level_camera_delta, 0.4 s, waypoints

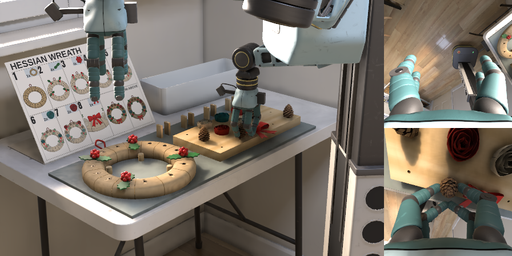R 145 693 1684, 0 100 0, 44 0 90, 26, tips 18 -20 130, 19 23 131, -19 5 126, -19 -6 126. L -136 311 985, 0 100 0, -5 0 100, 112, tips 19 66 131, 19 -66 131, -19 -66 131, -19 66 131. Base. Camera 754, 0 37 93, 100 1 0

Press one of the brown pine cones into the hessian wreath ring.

R478442487500500500485t500515495i500475490m500492496r500508496 L500500500 B500500500
